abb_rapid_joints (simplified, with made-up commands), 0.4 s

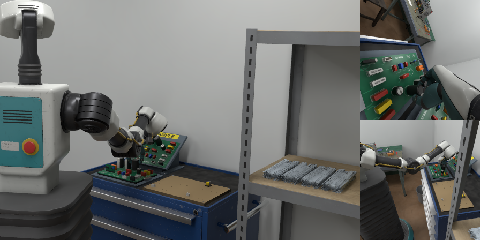R joints 56 7 52 42 -90 -94, 661 -189 49, 34 1 -94, 2 100 1, 15, tips 15 25 125, 15 65 126, 7 44 65, -10 42 58, -22 41 52. Torso joints 452. Base. Camera -1264 -537 590, 98 8 -18, 8 -100 3
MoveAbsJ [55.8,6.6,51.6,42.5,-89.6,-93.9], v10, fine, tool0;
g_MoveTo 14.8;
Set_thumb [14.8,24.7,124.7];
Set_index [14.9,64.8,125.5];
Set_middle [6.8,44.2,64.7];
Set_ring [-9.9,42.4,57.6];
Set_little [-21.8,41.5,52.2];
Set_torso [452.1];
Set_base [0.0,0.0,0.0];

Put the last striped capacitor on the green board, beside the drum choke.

MoveAbsJ [56.0,6.6,51.0,42.5,-89.4,-94.1], v10, fine, tool0;
g_MoveTo 0.3;
Set_thumb [15.7,33.6,123.1];
Set_index [15.9,56.9,123.4];
Set_middle [6.7,44.2,65.1];
Set_ring [-10.0,41.8,57.4];
Set_little [-21.2,41.0,52.3];
Set_base [0.0,0.2,0.0];
